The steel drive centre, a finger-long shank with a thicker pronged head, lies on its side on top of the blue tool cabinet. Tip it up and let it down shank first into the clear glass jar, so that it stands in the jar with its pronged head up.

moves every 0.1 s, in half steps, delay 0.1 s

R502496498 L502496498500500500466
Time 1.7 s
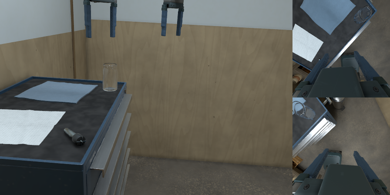C519 R527522513500600500574500567080e545459495 L465522458500600500575500566080e481459439

L499496482
L491496458
L487496429
L483496401
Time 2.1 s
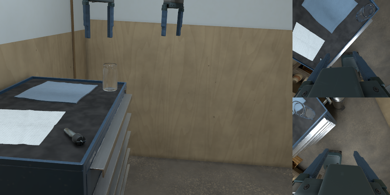C519 R527522513500600500574500567080e545459495 L463522450500600500575500566057e480459431

L485496389500498500500
L488496385
L492496384
L498496384
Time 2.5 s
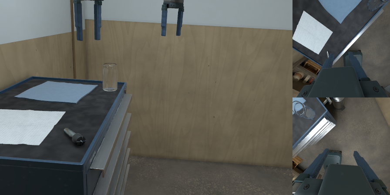C519 R527522513500600500574500567080e545459495 L460522426501600500574499567046e479459409

L502496386
L507496387500498502500
L511496387
L516496385
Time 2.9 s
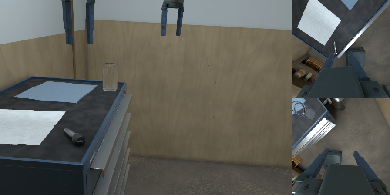C519 R527522513500600500574500567080e545459495 L461522401500600501574500568046e482459387

L519496398
L519496423
L513496451
hold
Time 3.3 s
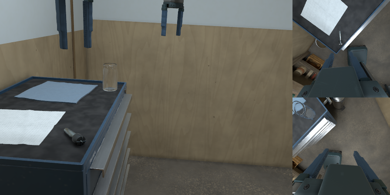C519 R527522513500600500574500567080e545459495 L464522385500600501574500568046e486459374

L502496496
hold
hold
R502500498 L502500498
R502508500e500512500 L502508498e498512502
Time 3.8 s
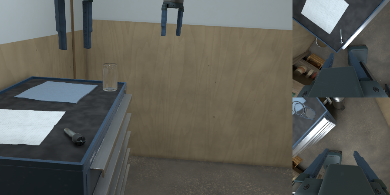C519 R527522513500600500574500567080e545459495 L464522384500600500574500568046e486459372

R502520500e500522502 L502520500e498522502
R502530500e500534500 L502530500e498534502
R502540498e500540500 L502540500e498540502
R502550498e500544500 L502550498e498544500
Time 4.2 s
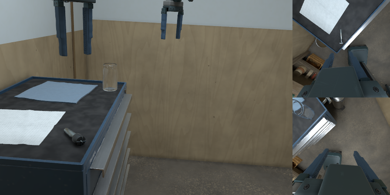C519 R527526513500600500574500567080e545463495 L464526384500600500574500568046e486463372

R502556498e500546500 L502556498e498546500
R502556498e500544500 L502556498e498544500
R502554498e500546500 L502554500e498546502
R502552500e500544500 L502552500e500544502
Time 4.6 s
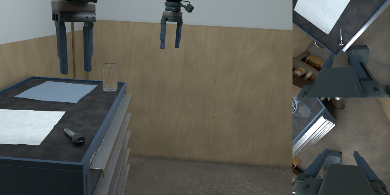C519 R527538513500600500574500567080e545476495 L464537384500600500574500568046e486476372

R502556500e500544502 L502556500e500544502
R502554500e500544500 L502554498e500544500
R502554498e500544500 L502554498e500544500
R502556498e500544500 L502556498e500544500
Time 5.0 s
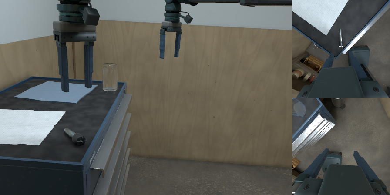C519 R527546513500600500574500567080e545483495 L464546384500600500574500568046e486483372

R502552498e500544500 L502554500e500544500
R502554500e500544500 L502554500e500544500
R502556500e500544500 L502556500e500544500
R502552500e500544500 L502552498e500544500
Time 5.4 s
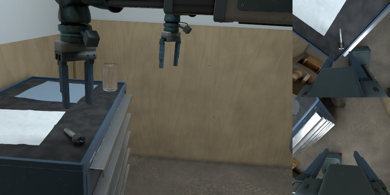C519 R527558513500600500574500567080e545496495 L464557384500600500574500568046e486496372

R502556498e500544500 L502556498e500544500
R502554498e500544500 L502554498e500544500
R502546498e500546500 L502548500e500546500
R502534500e500538500 L502536500e500538500
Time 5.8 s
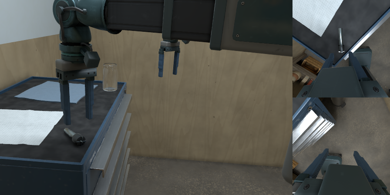C519 R527566513500600500574500567080e545503495 L464566384500600500574500568046e486503372

R502518500e500522500 L502518500e500522500
hold
L502496498
hold
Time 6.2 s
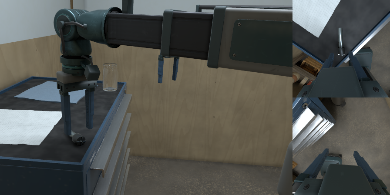C519 R527572513500600500574500567080e545509495 L464571384500600500574500568046e486509372

hold
L502498498500502500494
L504498498500506500500
hold
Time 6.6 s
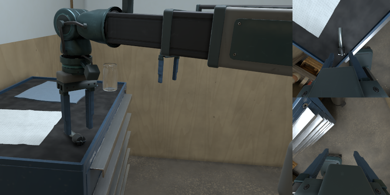C519 R527571513500600500574500567080e545508495 L464571384500600500574500567046e486508372

hold
hold
hold
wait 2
R502502498 L502502500
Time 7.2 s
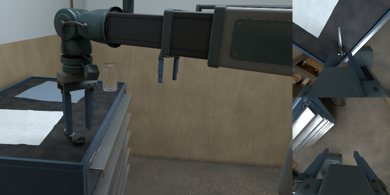C519 R527571513500600500574500567080e545508495 L464571384500600500575500566040e486508372

R502516498e500518500 L502516500e498518502
R502530500e500534500 L502532500e498534502
R502538500e500542500 L500540498e498542500
R502536500e500538500 L502536498e498538500
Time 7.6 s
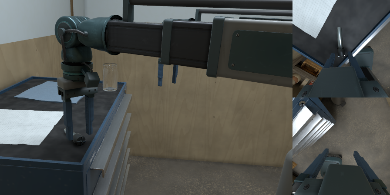C519 R527578513500600500574500567080e545515495 L464578384500600500575500566040e486515372

R502520498e500524500 L502520498e498524500
hold
hold
L502496500
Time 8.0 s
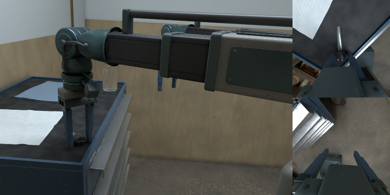C519 R527581513500600500574500567080e545518495 L464581384500600500575500566040e486518372

hold
hold
L502498498500500500460
hold
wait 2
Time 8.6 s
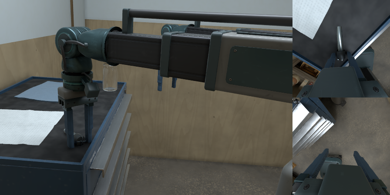C519 R527581513500600500574500567080e545518495 L464581384500600500575500566024e486518372

hold
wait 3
R502492500 L502492500
R502480500e498482500 L502480500e498482502
R502464500e498468500 L502464500e498468502
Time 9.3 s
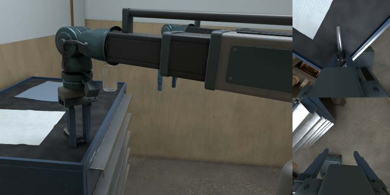C519 R527579513500600500574500567080e545516495 L464579384500600500575500566024e486516372

R502458498e498462500 L502458498e498462500
R502464498e498468500 L502464498e498468500
L502480500
hold
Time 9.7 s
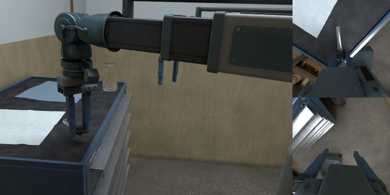C519 R527573513500600500574500567080e545511495 L464573384500600500575500566024e486511372

hold
hold
hold
L498494530510490501500
L496492566520478501500
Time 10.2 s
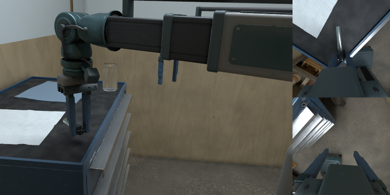C519 R527573513500600500574500567080e545510495 L464573386500600503574498568024e486510372

L497488600530468498500
L496482625540460493500
L497474633543456489500
L501468634543454485500
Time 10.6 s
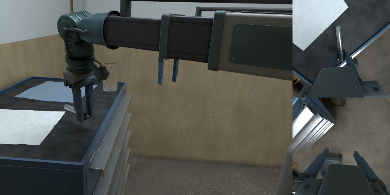C519 R527573513500600500574500567080e545510495 L463571411500596528552476582024e484510380

L503460636543454481500
L505454634542454475500
L507448632542452469500
L508442626542452465500
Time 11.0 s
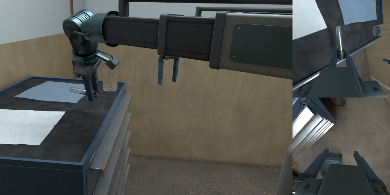C519 R527573513500600500574500567080e545510495 L464563440502583555516445582024e483510391

L508436620542454461500
L510430618541456457500
L509428612541458453500
L509426604539460451500
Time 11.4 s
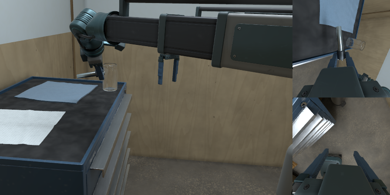C519 R527573513500600500574500567080e545510495 L465552462503566575477427565024e483510398

L506426594537464447500
L506426590536466445500
L503428582534468444500
L503428578532470442500
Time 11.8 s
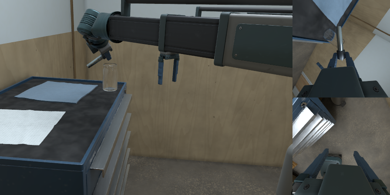C519 R527573513500600500574500567080e545510495 L466536484502541591430435531024e484510410

L503428572532474440500
L500432566530476440500
L498434562530476438500
L498438554528480440500
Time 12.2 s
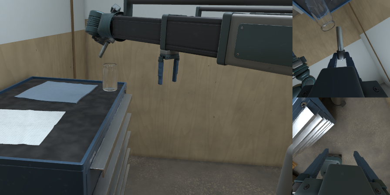C519 R527573513500600500574500567080e545510495 L466523500498520598405470504024e485510420

L499448544525484448500
L498462530517490461500
L501476514511494477500
hold
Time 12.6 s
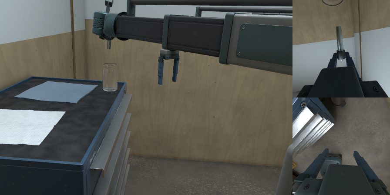C519 R527573513500600500574500567080e545510495 L465516507494509599400499495024e486510425

hold
hold
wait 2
R500500498 L500500498
R500512498e498518502 L500514498e496518502
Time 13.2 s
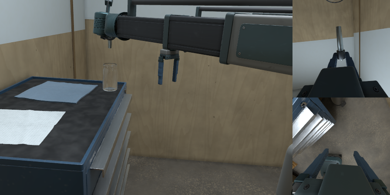C519 R527574513500600500574500567080e545510495 L465516507494508599400500494024e486510426

R502530498e498532502 L502530498e496532502
R502544500e500542502 L502542498e498542502
R502548500e500546502 L502546500e498546502
R502544498e498546502 L502542500e498546502
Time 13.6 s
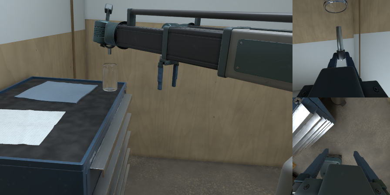C519 R527582514500600500574500567080e545519495 L465525507494509599400500494024e486519426

R502532498e500536500 L502530498e498536502
hold
hold
hold
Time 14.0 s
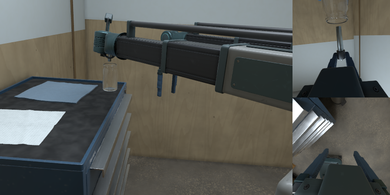C519 R527587513500600500574500567080e545524495 L465529507494508599400500494024e486524426

R500500498 L502500498
R500512498e498518502 L502512498e498518502
R502528498e498532502 L502528498e498532502
R502544500e500542502 L502542500e498542502
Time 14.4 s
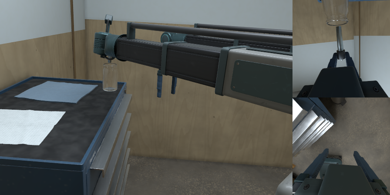C519 R527589513500600500574500567080e545525495 L465532507494508599400500494024e486525426

R502554500e500546502 L502552500e496546502
R502554500e498546502 L502552498e498546502
R502552498e498544500 L502548498e498544500
R500552498e498544500 L502544498e498544502
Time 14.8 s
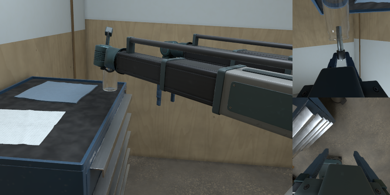C519 R527599514500600500574500567080e545535495 L466543507494510599400500494024e486535426

R500548498e498544500 L502540498e498544502
R502536498e498540500 L502528498e498540500
R502516498
hold
